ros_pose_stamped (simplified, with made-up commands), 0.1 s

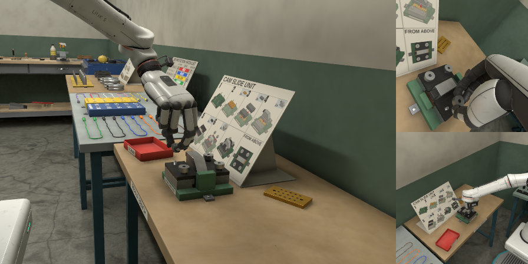R 548 193 120, 1 0 -100, 53 -85 0, 17, tips 21 48 176, 34 86 178, 9 84 178, -15 61 80, -31 60 72. Base. Camera 316 -655 389, 32 91 -26, 95 -31 4
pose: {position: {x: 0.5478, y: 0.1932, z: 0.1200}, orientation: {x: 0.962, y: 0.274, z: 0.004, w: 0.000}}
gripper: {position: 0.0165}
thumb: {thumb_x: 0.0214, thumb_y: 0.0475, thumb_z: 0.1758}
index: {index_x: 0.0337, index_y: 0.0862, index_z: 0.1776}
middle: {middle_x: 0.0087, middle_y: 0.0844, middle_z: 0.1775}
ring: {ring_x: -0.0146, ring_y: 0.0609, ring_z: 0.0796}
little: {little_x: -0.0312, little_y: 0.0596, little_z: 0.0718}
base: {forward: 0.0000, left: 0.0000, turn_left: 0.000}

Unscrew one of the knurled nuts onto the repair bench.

pose: {position: {x: 0.5406, y: 0.1576, z: 0.1172}, orientation: {x: 0.969, y: 0.247, z: 0.002, w: -0.001}}
gripper: {position: 0.0015}
thumb: {thumb_x: 0.0228, thumb_y: 0.0653, thumb_z: 0.1702}
index: {index_x: 0.0320, index_y: 0.0776, index_z: 0.1749}
middle: {middle_x: 0.0083, middle_y: 0.0770, middle_z: 0.1747}
ring: {ring_x: -0.0149, ring_y: 0.0608, ring_z: 0.0796}
little: {little_x: -0.0304, little_y: 0.0592, little_z: 0.0723}
base: {forward: 0.0001, left: 0.0002, turn_left: 0.000}
